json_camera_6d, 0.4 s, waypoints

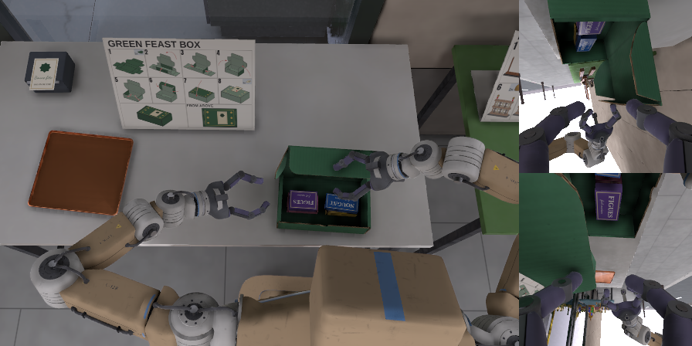R 197 16 1114, -71 19 68, -7 94 -33, 47, tips 0 -34 147, 0 29 146. L 4 51 1134, 90 -13 42, -23 -95 19, 44, tips 0 31 146, 0 -30 147. Base. Camera 1297, 1 -34 -94
{"right": {"position": [0.197, 0.016, 1.114], "rotation": [0.704, 0.282, 0.652, -0.068, 0.940, -0.334], "gripper": 0.047, "thumb": [0.000, -0.034, 0.147], "index": [0.000, 0.029, 0.146]}, "left": {"position": [0.004, 0.051, 1.134], "rotation": [-0.377, 0.269, 0.886, -0.233, -0.954, 0.190], "gripper": 0.044, "thumb": [0.000, 0.031, 0.146], "index": [0.000, -0.030, 0.147]}, "base": [0.000, 0.000, 0.000]}

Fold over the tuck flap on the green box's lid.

{"right": {"position": [0.238, 0.062, 1.093], "rotation": [0.693, 0.289, 0.660, -0.062, 0.937, -0.344], "gripper": 0.046, "thumb": [0.000, -0.032, 0.146], "index": [0.000, 0.030, 0.146]}, "left": {"position": [0.008, -0.036, 1.163], "rotation": [-0.498, -0.108, 0.861, 0.276, -0.960, 0.039], "gripper": 0.044, "thumb": [0.000, 0.031, 0.146], "index": [0.000, -0.030, 0.147]}, "base": [0.000, 0.000, 0.000]}
